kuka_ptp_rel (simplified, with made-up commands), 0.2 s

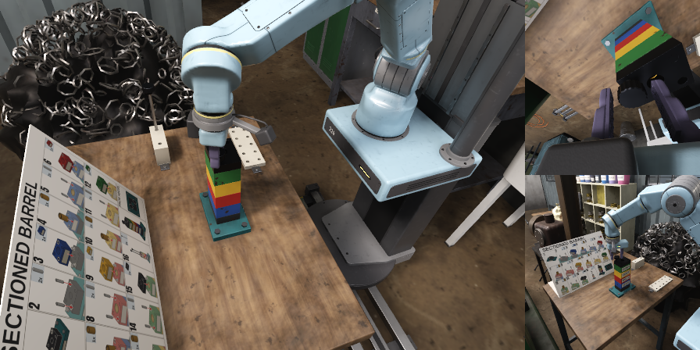R joints -36 38 -29 86 1 71 7, 598 169 229, 1 0 -100, -42 -91 0, 41. Torso joints 538. Base. Camera 707 621 667, -29 -63 -72, -93 35 7

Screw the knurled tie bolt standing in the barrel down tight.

PTP_REL {A1 2.72, A2 -1.81, A3 5.36, A4 1.70, A5 -3.13, A6 -1.95, A7 -20.07}
